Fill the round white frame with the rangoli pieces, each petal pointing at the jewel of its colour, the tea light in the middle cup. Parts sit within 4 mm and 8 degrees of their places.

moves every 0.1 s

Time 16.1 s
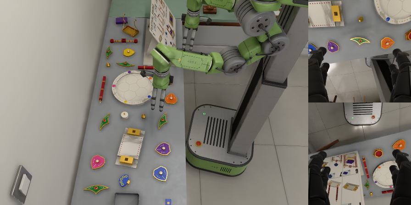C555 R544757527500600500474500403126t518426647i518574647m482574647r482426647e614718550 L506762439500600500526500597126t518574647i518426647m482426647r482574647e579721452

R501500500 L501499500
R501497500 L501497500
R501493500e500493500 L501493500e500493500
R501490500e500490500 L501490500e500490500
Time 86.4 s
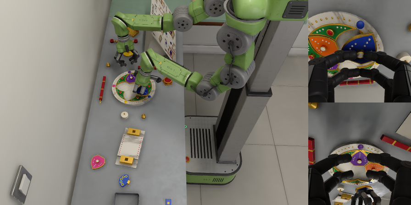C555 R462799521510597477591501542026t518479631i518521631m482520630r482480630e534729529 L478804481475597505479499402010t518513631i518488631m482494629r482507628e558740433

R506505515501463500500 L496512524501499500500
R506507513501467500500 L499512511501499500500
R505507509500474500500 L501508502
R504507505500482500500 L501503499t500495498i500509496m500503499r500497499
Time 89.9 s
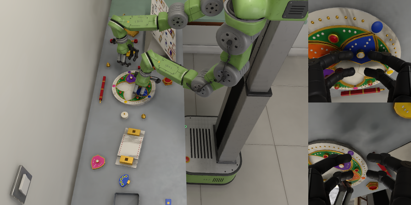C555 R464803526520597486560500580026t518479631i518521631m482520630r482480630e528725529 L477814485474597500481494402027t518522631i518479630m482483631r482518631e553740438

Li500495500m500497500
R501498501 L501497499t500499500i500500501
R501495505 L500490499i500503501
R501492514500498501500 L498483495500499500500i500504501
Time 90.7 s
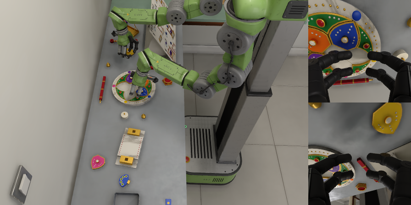C555 R464800541520597487554501584026t518479631i518521631m482520630r482480630e526723535 L472804475473596499486495401026t518521631i518479631m482480631r482520631e555739435

R500506543500493500500 L478488452501491502500
R500508536500494500500 L478491450500491502500
R501511526501496500500 L477494450500490502500
R501512516501498500500 L477497450500490503500
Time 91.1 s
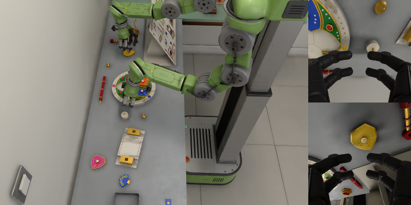C555 R464804557521597488547501588026t518479631i518521631m482520630r482480630e521720542 L462800454471596497499496400026t518521631i518479631m482480631r482520631e554739432

R501510507 L477498450500490503500
R501507501 L478499450500489503500
L477499450500489503500
L478500450500489503500
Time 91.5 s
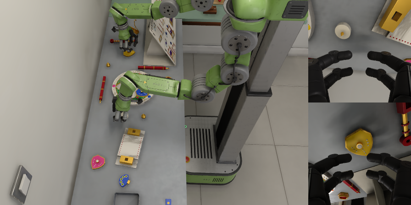C555 R464807559522597488546501589026t518479631i518521631m482520630r482480630e520720543 L453800433469595493515497401026t518521631i518479631m482480631r482520631e549738429

L477499450500489503500
R501499500 L478499451500490503500
L477499451499490503500
L477499451499490502500
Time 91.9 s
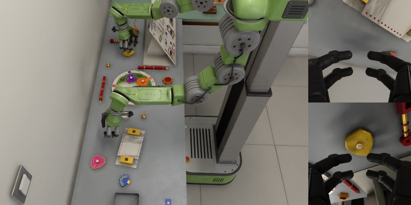C555 R464807559521597488546500589026t518479631i518521631m482520630r482480630e520720543 L442800412467594489529499404026t518521631i518479631m482480631r482520631e540737425

L477499451499490502500
L477500451500491503500
L479503452500492502500
L481506457499494502500
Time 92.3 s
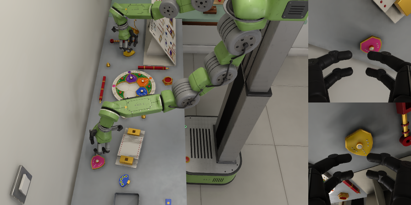C555 R464807559521597488546500589026t518479631i518521631m482520630r482480630e520720543 L433800391466593484542500409026t518521631i518479631m482480631r482520631e529732418

L484510467499495502500
L490512479499497501500
L496512490499498501500
L500509497
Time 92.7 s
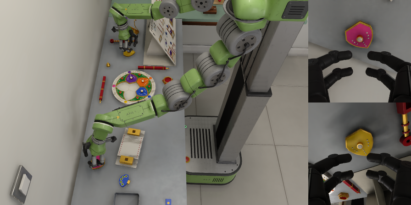C555 R464807559521597488546500589026t518479631i518521631m482520630r482480630e520720543 L427805380466592482546500411026t518521631i518479631m482480631r482520631e521728413

hold
hold
hold
hold
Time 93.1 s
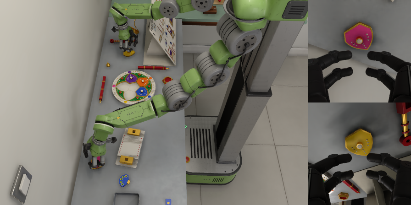C555 R464807559521597488546500589026t518479631i518521631m482520630r482480630e520720543 L427806380466592481547500412026t518521631i518479631m482480631r482520631e521728413

hold
R501507500
R501515501500499500500
R501517501
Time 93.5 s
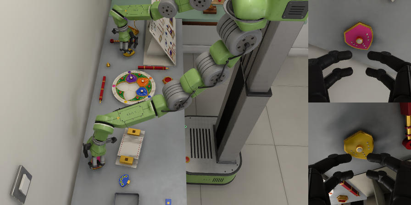C555 R464811559522597489545500589026t518479631i518521631m482520630r482480630e518720544 L427806380466592481547500412026t518521631i518479631m482480631r482520631e521728413

R501516501t500503500i500497500m500497500r500502500
R501512500t500505500i500495500m500495500r500505500
R501508500i500495500
R501504499t500504500i500495500m500495500r500505500
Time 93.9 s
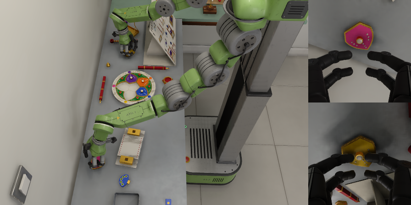C555 R464817559522597488545500589017t518484631i518516631m482516630r482484630e515719545 L427806381466592481547500412026t518521631i518479631m482480631r482520631e521728413

R502502500t500503500i500495500m500495500r500505500
Rt500503500i500495500m500495500r500505500
Rt500498500i500499500m500498500r500502500
Rt500500499i500497499m500498499r500502499
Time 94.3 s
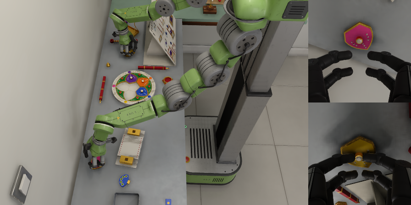C555 R464817560521597489545500589013t518485631i518513631m482511630r482489630e515719545 L428806380465592481547500412026t518521631i518479631m482480631r482520631e521728413

Rt500503498i500495497m500496497r500504497
R502499499t500505497i500493496m500494496r500506496
R502493499
R502485498500502500500t500504499i500494498m500498500r500502500
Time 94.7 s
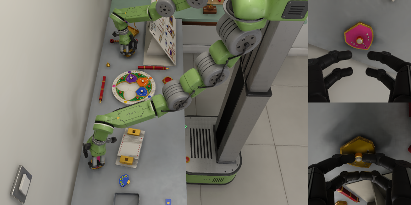C555 R464815559522597489546500589010t518486629i518512630m482507627r482493627e516719545 L427807381466592481547500412026t518521631i518479631m482480631r482520631e521728413

R501475493500507500500t500502500i500496499m500501501r500499501
R502469485500513500500t500503500
R501467471500521500500t500503499i500495498m500499500r500501500
R501469457500528500500t500504498i500494497
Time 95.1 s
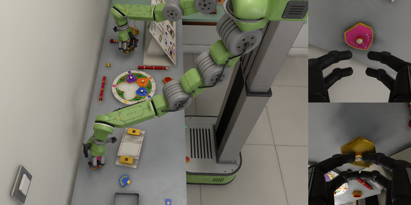C555 R464803550518597484565500576011t518486631i518512630m482507628r482492628e524722540 L427806381466592481547500412026t518521631i518479631m482480631r482520631e521728413

R500475449500533500500t500505497i500493496m500497499r500503499
R500481447499536499500i500492496
R500486447499537499500t500506497m500496498r500503498
R501490448499537500500
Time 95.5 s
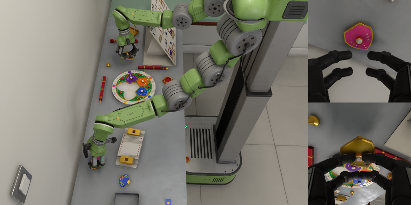C555 R463796528508597478594500533010t518486630i518512630m482506628r482493628e534728532 L427806380466592481547500412026t518521631i518479631m482480631r482520631e521728413

R501493448499537500500t500505497
R501496449499537500500
R501498449499537500500
R501501447499537500500
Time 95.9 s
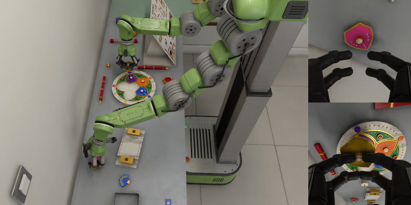C555 R463794506495597477598501480010t518486630i518512630m482506628r482493628e543733525 L427806380466592481547500412026t518521631i518479631m482480631r482520631e521728413

R500505446499536501500
R500509446499535501500
R500514449499532500500
R500518456499527500500
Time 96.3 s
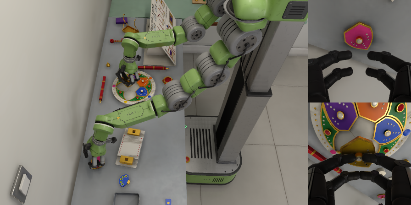C555 R462799483484597482578501437010t518486630i518512630m482506628r482493628e546736519 L427806380466592481547500412026t518521631i518479631m482480631r482520631e521728413

R501521469499520501500
R501522481499514501500 L501499501
R501519491500508500500
R500512498500504500500
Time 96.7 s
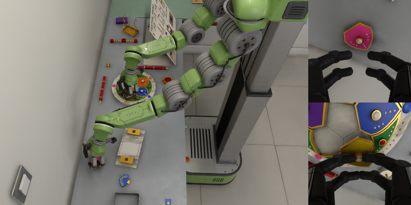C555 R462808476481597485565501424010t518486630i518512630m482506628r482493628e545737515 L427807380466592481547500412026t518521631i518479631m482480631r482520631e521728413

R501506501t500504498m500499499r500502499
Rt500502499i500495497m500501500r500499500
Ri500496498m500502501r500499501
Rt500502499r500499501
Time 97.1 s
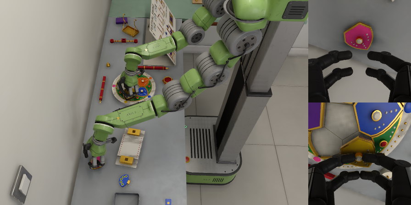C555 R462809476481597485565501424010t518486630i518512630m482508628r482492628e545737515 L427807380466592481547500412026t518521631i518479631m482480631r482520631e521728413

hold
hold
R501500502
hold
R501499502
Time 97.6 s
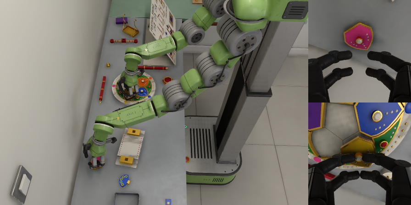C555 R462809476481597485565501424011t518486631i518512630m482508629r482492629e545737515 L427807380466592481547500412026t518521631i518479631m482480631r482520631e521728413

hold
hold
hold
R500501501500503502500 L502506502
R500503502500505504500 L502514502
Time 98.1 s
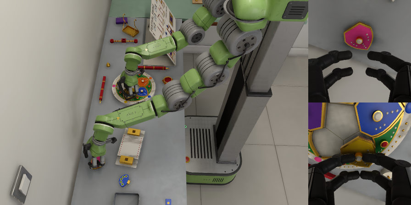C555 R462809476480597486564502423011t518486631i518512630m482508629r482492629e545737515 L428808380466592481547500412026t518521631i518479631m482480631r482520631e521728413

R501504502 L502517502
R501504501 L501515502t500497500i500503500m500503500r500497500
R501504501 L501512501t500495500i500505500m500505500r500495500
R501504501 L501508501i500505500m500505500r500495500
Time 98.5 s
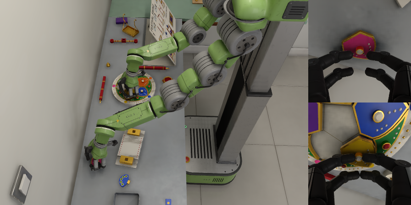C555 R462811477477596486561503421011t518486631i518512630m482508629r482492629e547738515 L428815381466592481547500412021t518518631i518481631m482482631r482518631e518727413

R500504501 L502504501t500496500i500505500m500505500r500495500
R501504500 L502502501t500497500i500505500m500505500r500495500
R501503500 Lt500497500i500505500m500505500r500495500
R501503499 L502500501501500500500t500497500i500501500m500504500
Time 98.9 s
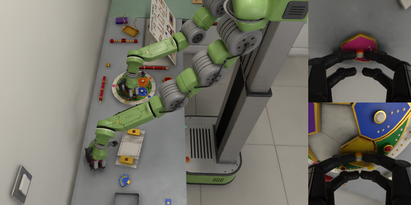C555 R462813476477596486561503421011t518486631i518512630m482508629r482492629e546738515 L428816381465592481547500412012t518514631i518486631m482488631r482512631e517727412

R501503500 Lt500500499i500503498m500502498r500498498
R501503500t500502499i500497499 Lt500498498i500506497m500504497r500496497
Rt500501500i500499500 Lt500497497i500509495m500506495r500494495
R501501501t500499500i500501500 Li500508496m500505497r500495497
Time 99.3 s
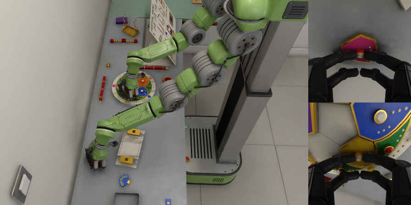C555 R462814476477596486561503421011t518486631i518512630m482508629r482492629e546738515 L428816381466592482547501412011t518514630i518487630m482492628r482508628e517726412

R501501501t500499500m500502500r500498500 Lt500496499i500507497m500504499r500496499
Rt500498500i500502500m500503500r500497500 Lt500497500i500504499m500500501r500500501
Rt500497500i500503500m500504500r500496500 Lt500498500m500499501
Rt500494500i500507500m500508500r500492500 Lm500500501
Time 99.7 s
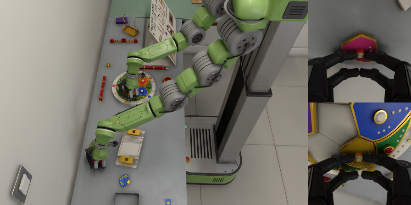C555 R462814476477596486561503421015t518483630i518514630m482511629r482489629e546738515 L428816381466592482547500412011t518514630i518487630m482492628r482507628e517726412

Rt500492501i500509501m500509501r500491501 Lt500497499i500506498m500501500r500499500
Ri500509501 Li500506497m500502499r500498499
Rt500495501i500508502m500505502r500495502 Lt500496499i500507497m500503499r500497499
Lt500495498i500508496m500504498r500496498
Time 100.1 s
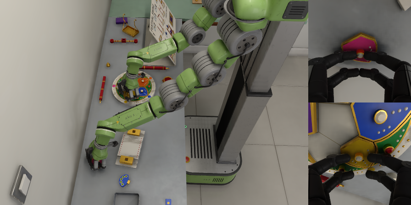C555 R462814476477596486561503421029t518476631i518522630m482519630r482481630e546738515 L428816381466592482547500412010t518514630i518487630m482493629r482506628e517726412

R501497501 L501495501i500509496r500496498
R502491501 L501488501
R505485502501500500500t500496500i500508501m500506500r500494500 L501481507500502500500t500497498i500506497m500501499r500499499
R512481506501500499500t500495500i500506500m500509500r500491500 L504476516500504500500t500498499i500504498m500499500r500501500
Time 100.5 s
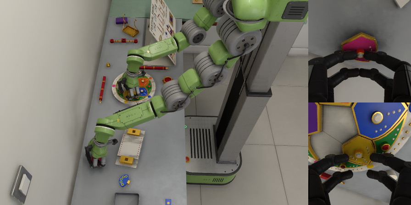C555 R463810477477597487562504421039t518473631i518527631m482523631r482477631e547738515 L428811383466592483545500411010t518514630i518488630m482493629r482506628e520728413

R523481512501499498500t500496500 L508475529499507501500
R535484519502499497500i500501500r500495500 L511478543499510501500t500497499i500505498m500501500r500499500
R542488522502498496500 L512483552500512500500t500496498i500506497m500502499r500498499
R545492524503498495500 L512487554500514500500t500495497m500503498r500497498
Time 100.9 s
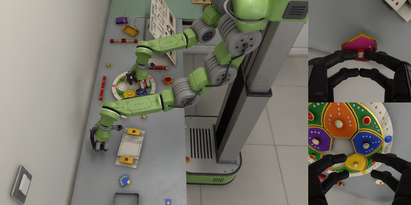C555 R478804484482598489563503423044t518470631i518530631m482529631r482471631e558739520 L432803401463592488531500405011t518514631i518488630m482493629r482507628e530733420

R546496524503498494500 L511491555500515500500i500508496m500504498r500496498e518509515
R546499523504498494500 L511494555501516500500t500494497m500504498e516509514
R546500523504498494500 L512497555501516500500e514507512
R546500523504498494500 L512498555501517500500e512505511
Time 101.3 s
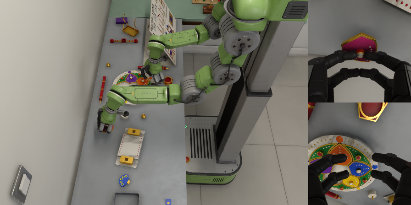C555 R497803494490599494566502424044t518470631i518530631m482529631r482471631e573739526 L437801424461592496509500400010t518514630i518488630m482494628r482506628e538737426

R546501523503498495500 L512498555500517500500t500495497
R544502523503498495500 L513499555500517500500
R538504519503498496500 L512500555501518500500t500496498i500507496m500502499r500498499
R529508514502499497500 L512500554501518500500t500495497i500508495m500503498r500497498
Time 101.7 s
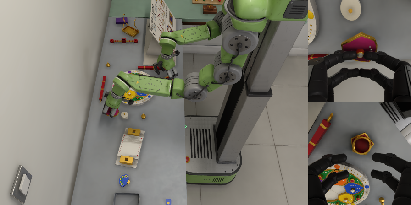C555 R514804503496600497568501426044t518470631i518530631m482529631r482471631e587737532 L442800448461592506483500401010t518514630i518488630m482493628r482506628e542738431

R519510509 L511499554501517500500m500504498
R509510504 L511499554501516500500t500496498i500507496m500502499r500498499
R503508501 L511499555501516500500i500508496m500503499r500497499
L512500554501515500500t500495497m500504498
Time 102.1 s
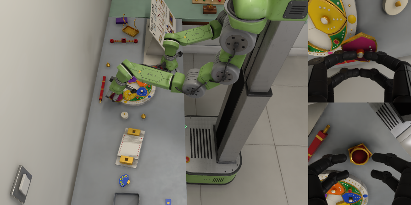C555 R518809505497600498568500426044t518470631i518530631m482529631r482471631e591736533 L446800472464592516460500408010t518514631i518488630m482493628r482506628e542737435

L512501553500514500500r500496498
L512503552500512500500
L510506546501510500500
L509510535501508499500
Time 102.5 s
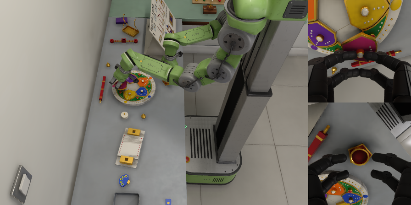C555 R518808505497600498568500426044t518470631i518530631m482529631r482471631e591736533 L451803493467592521446500416010t518514630i518488630m482494628r482506628e539736442

L506512522501506499500
L503512511
L502509503
Lt500496498m500502499r500498499
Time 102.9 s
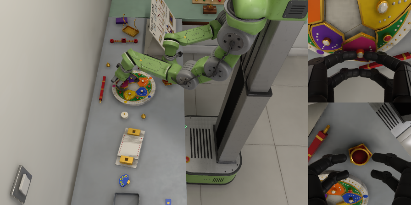C555 R518808505497600498568500426044t518470631i518530631m482529631r482471631e591736533 L452807497468592523443501418010t518514630i518488630m482494628r482506628e537735445

L501500499t500498499i500505498m500499500r500500501
Li500504498r500501500
hold
hold
hold
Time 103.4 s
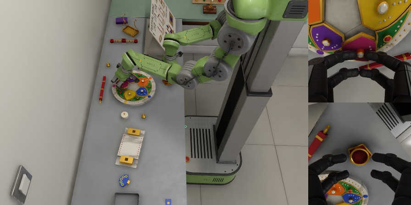C555 R518808505497600498568500426044t518470631i518530631m482529631r482471631e591736533 L452807497468592523443501418011t518514631i518488630m482492629r482507628e537735445

R500500499
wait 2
R501499499
hold
R501501499 L501500499499500501500
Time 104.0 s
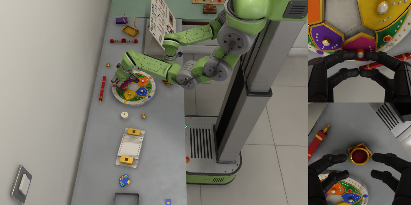C555 R517808505497600498568500426044t518470631i518530631m482529631r482471631e591737533 L452807497468592523443501418011t518514631i518488630m482492629r482507628e537735445

R501507499 L502502498497498502500
R501513499500500499500 L502504498495497504500
R501517499 L501504499
R501517500t500506500i500497500m500497500r500503500 L501504500
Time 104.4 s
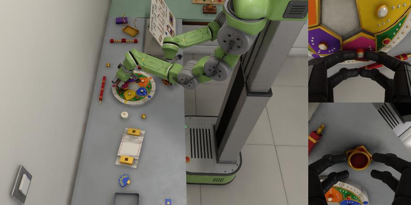C555 R518814505498600498568500426044t518470631i518530631m482529631r482471631e590738533 L452809497464592518445495417011t518514631i518488630m482492629r482507628e538736445

R501513500t500508500i500491500m500491500r500509500 L501504500
R501508500i500489500m500495500r500510500 L501505499
R501504499i500494500m500495500r500505500 L501504499
Rt500497499i500499499m500498499r500501499 L501504499
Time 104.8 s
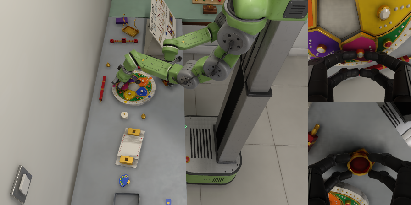C555 R517817505498600498568500426031t518477631i518523632m482524631r482477631e589738532 L452811497464592518445494417011t518514631i518488630m482492629r482507628e538736446

Rt500499498i500496497m500495498r500504498 L500504500
Rt500502498i500493496m500492497r500508496 L500504500
R501501500t500504498i500491496m500491496r500510496 L500503500
L501502500t500498499i500503499
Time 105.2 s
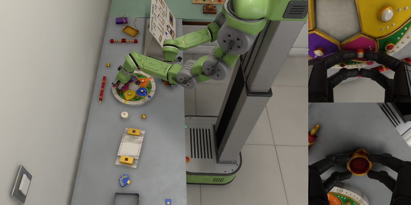C555 R518818505498600497568500426031t518476630i518523630m482522630r482476630e590738533 L451813497464592518445495417011t518514631i518488630m482492629r482507628e537736446

L501501500t500499500i500501500
L501501500t500501500i500499500m500499500r500501500
Lt500501500m500498500r500502500
Lt500502499i500498500m500497500r500503500
Lt500503499i500497500m500497500r500503500
Lt500506500i500493501m500492501r500508501
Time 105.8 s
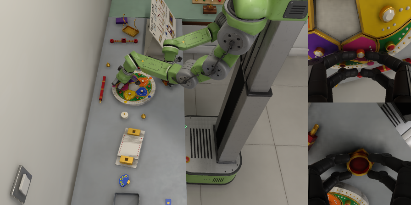C555 R518818505498600497568500426031t518476630i518522630m482522630r482476630e589738533 L452814497464592518445495417014t518517630i518487630m482490629r482510628e537735446

Li500490501m500491501r500509501
Lt500502500i500490501m500492501r500508501
Li500491501m500495501r500505501
Lr500503501
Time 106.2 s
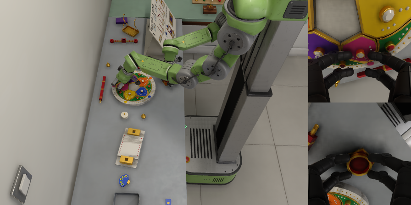C555 R518818505498600498568500426031t518476630i518522630m482522630r482476630e590738533 L452814497464592518445495417026t518521630i518479629m482481630r482519630e537735446

R501498500 L501497499i500495502
R501492500 L501491499
R496485499500501500500t500502499i500493497m500494497r500508497 L501483496500500500500t500503500i500494501m500496500r500504500
R489481497500504500500i500494498m500495499r500507498 L502476490499501498500i500501500
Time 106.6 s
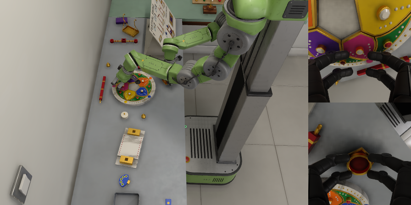C555 R517815505498600497567500426031t519476630i518522630m482522630r482477630e590738532 L452810496464592518445495417032t518521630i518473631m482479630r482521630e538736445

R479482494501507500500 L504475478497503496500
R466485490501511500500 L505476465496505493500
R458489488500515500500m500496498 L506481455496506491500
R455492488500517500500 L507487450495507490500
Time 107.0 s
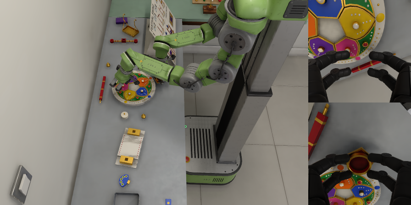C555 R504808501497600498555500416031t519476630i518522630m482521631r482477631e578739528 L454801483474595515439496421033t518524630i518475631m482476630r482524630e540736440

R456495488501517500500 L508493448494507490500
R456497488501517501500m500495497r500508496 L508496448493507490500
R458498489500517501500t500503499i500493497m500494497 L509501450493507491500
R459498490500515501500i500492497m500493497r500509496 L508506452493506492500
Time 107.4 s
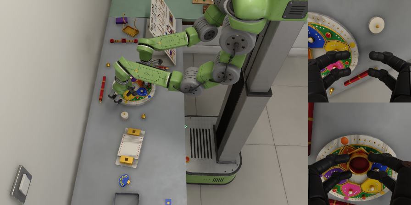C555 R485807496497600500532501405031t519476630i518522630m482521630r482477631e560739522 L457799461488599509431498428032t518524630i518475631m482476630r482524630e539735435

R464499491500512501500 L508512458494505493500
R471500492500509501500 L505516469496504494500
R480502495500506501500 L504518481497502496500
R490504497 L502514491
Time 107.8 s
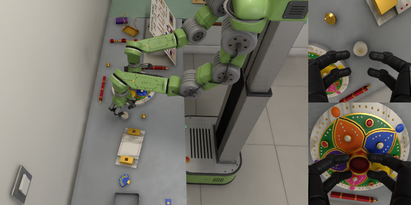C555 R472808493497600500518501402031t519476630i518522630m482521630r482477631e547737517 L460806447497600504427500432032t518524630i518475631m482476630r482524630e538735432

R497505499i500493497m500495498r500508496 L502509498499500500500
Rt500502499i500494498m500496498r500507497 L501503500
hold
hold
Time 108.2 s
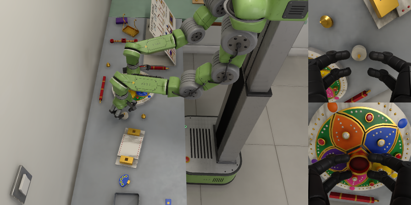C555 R471809493496600500518501402031t519476630i518522630m482521630r482477631e546737517 L460808447497600503427500432032t518524630i518475631m482476630r482524630e537735432

hold
R500501501499504500500 L501507501
R499503501498507501500 L501515501
R500504501 L501518501500501499500
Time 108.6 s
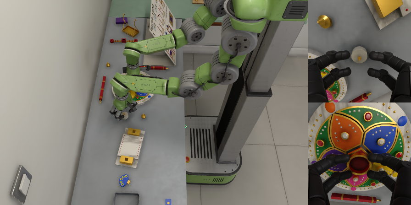C555 R470810493496600499513500401031t519476630i518522630m482521630r482477631e546737517 L460812447497600503427500432032t518524630i518475631m482476630r482524630e537736432

R500503500 L501516500t500496500i500503499m500502500r500498500
R501503500 L501512500t500494500i500509499m500508500r500492500
R501504500 L501508500i500512499m500511500r500489500
R502504500 L501504500i500505500m500505500r500495500
